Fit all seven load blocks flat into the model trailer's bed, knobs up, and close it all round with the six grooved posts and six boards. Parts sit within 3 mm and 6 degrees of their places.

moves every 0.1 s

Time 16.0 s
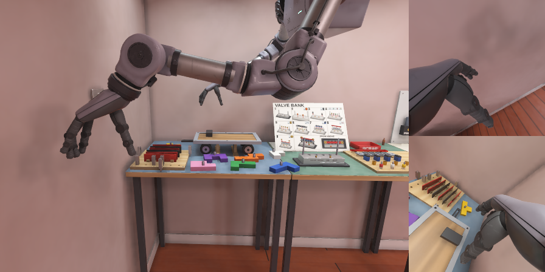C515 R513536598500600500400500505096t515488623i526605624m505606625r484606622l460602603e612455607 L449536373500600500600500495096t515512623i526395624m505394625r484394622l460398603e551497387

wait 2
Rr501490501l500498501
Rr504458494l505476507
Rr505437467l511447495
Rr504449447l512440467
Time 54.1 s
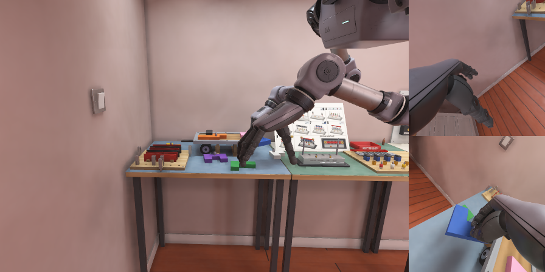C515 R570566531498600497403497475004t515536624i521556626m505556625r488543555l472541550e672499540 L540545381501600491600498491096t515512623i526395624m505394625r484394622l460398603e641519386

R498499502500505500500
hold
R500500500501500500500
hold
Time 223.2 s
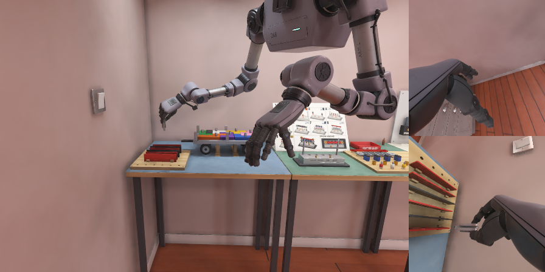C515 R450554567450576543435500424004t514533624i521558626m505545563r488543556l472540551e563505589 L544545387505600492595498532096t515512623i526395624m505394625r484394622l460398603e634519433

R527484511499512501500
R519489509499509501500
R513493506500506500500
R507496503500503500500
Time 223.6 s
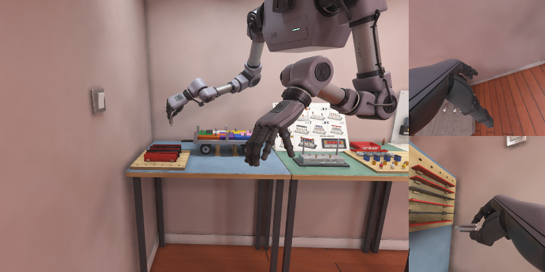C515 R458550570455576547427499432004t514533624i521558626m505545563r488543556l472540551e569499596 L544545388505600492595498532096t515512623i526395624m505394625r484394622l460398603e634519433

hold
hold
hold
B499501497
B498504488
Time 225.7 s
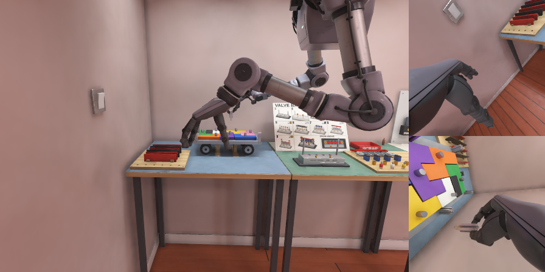C515 R544550613492576565401499489004t514533624i521558626m505545563r488543556l472540551e649498569 L505545414499600490595498470096t515512623i526395624m505394625r484394622l460398603e604519398

hold
hold
hold
hold
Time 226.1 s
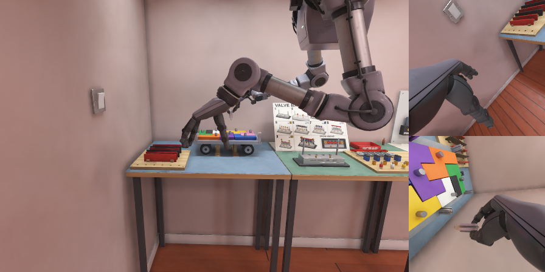C515 R543550613492576565401499488004t514533624i521558626m505545563r488543556l472540551e649498569 L505545414499600490595498470096t515512623i526395624m505394625r484394622l460398603e604519398

R506501498500502500500
R513502497500505501500
R523504494500509501500
R530505492499512501500
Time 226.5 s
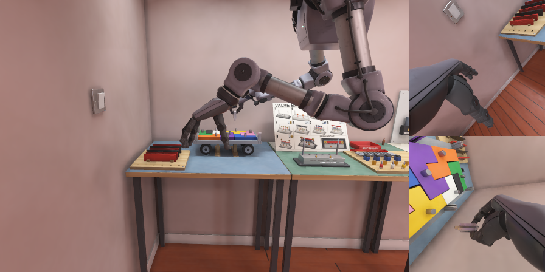C515 R551551611497576565400498498004t514533624i521558626m505545563r488543556l472540551e653497567 L505545414499600491595498470096t515512623i526395624m505394625r484394622l460398603e604519398

R536507491499515502500
R540508491500517502500
R542510489500517502500
R540513490500517502500
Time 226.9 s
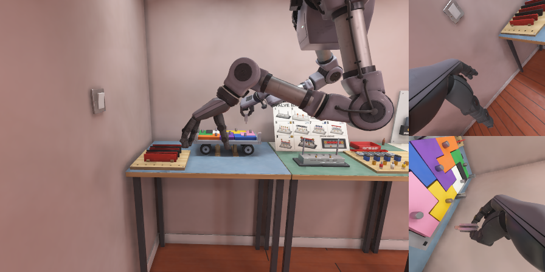C515 R568555606510576564403495522004t514533624i521558626m505545563r488543556l472540551e662493562 L505545414499600491595498470096t515512623i526395624m505394625r484394622l460398603e604519398

R536520492500515502500
R527525493500511501500
R515524496500506500500
R505518499500503500500
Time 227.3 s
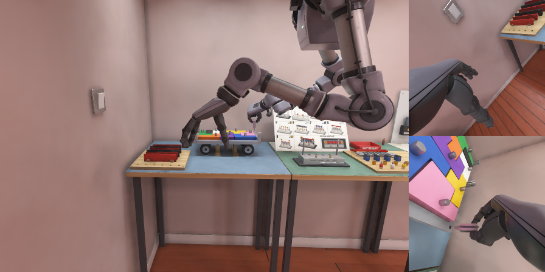C515 R578564604518577562407493536004t514533624i521558626m505545563r488543556l472540551e666496552 L505545414499600490595498470096t515512623i526395624m505394625r484394622l460398603e604519398

R501510500
hold
hold
hold
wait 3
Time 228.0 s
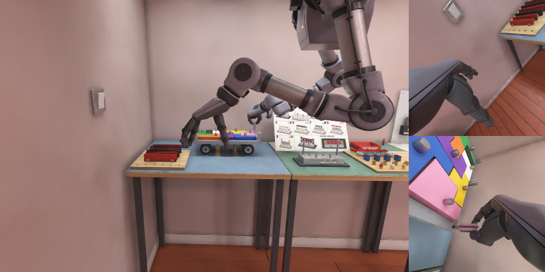C515 R579566604519577562407493537004t514533624i521558626m505545563r488543556l472540551e665498550 L505545414499600490595498470096t515512623i526395624m505394625r484394622l460398603e604519398

R500499501
hold
R500500501
hold
hold
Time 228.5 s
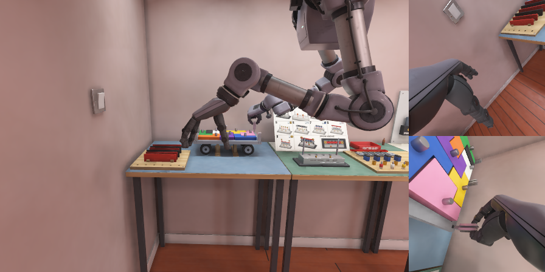C515 R579566604519577562407493537004t514533624i521558626m505545563r488543556l472540551e665498550 L505545414499600490595498470096t515512623i526395624m505394625r484394622l460398603e604519398

R500502499500500501500
R500503499501499502500
R500503499
R500503500
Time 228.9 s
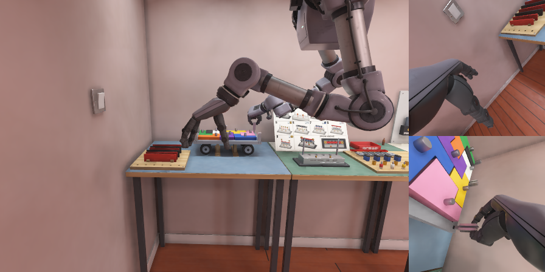C515 R579567604517576562407491536004t514533624i521558626m505545563r488543556l472540551e665498550 L505545414499600490595498470096t515512623i526395624m505394625r484394622l460398603e604519398

R500503500
R500503500
R500503500
R500502500
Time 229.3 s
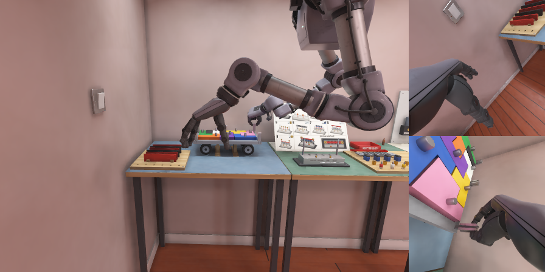C515 R578568604517576562407491536004t514533624i521558626m505545563r488543556l472540551e665499549 L505545414499600490595498470096t515512623i526395624m505394625r484394622l460398603e604519398

R500502500
hold
hold
hold
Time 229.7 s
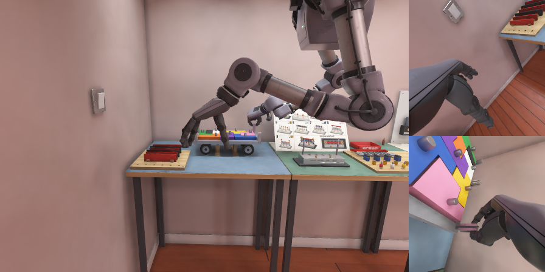C515 R578568604517576562407491536004t514533624i521558626m505545563r488543556l472540551e664499549 L505545414499600490595498470096t515512623i526395624m505394625r484394622l460398603e604519398

R501503500
R501506500t503508498
R500508500
R500507500
